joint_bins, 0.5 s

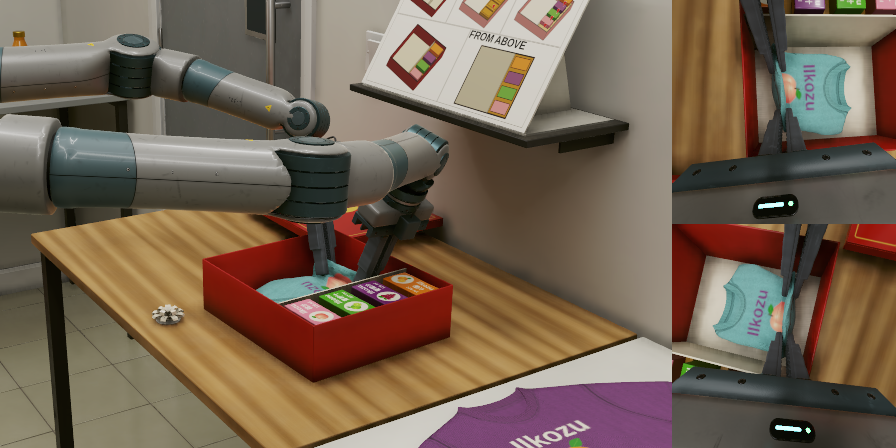R joints 86 32 -94 64 -69 81 -68, 715 -204 47, -16 33 -93, 98 14 -11, 8. L joints 91 4 -104 61 -66 62 -30, 701 -110 46, -6 -36 -93, -98 -14 12, 8. Torso joints 706. Base. Camera -214 -1501 714, 53 78 -33, 83 -55 2

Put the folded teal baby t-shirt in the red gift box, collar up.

127 120 128 113 129 134 120 12 125 126 129 119 131 132 125 10 128 128 128 128
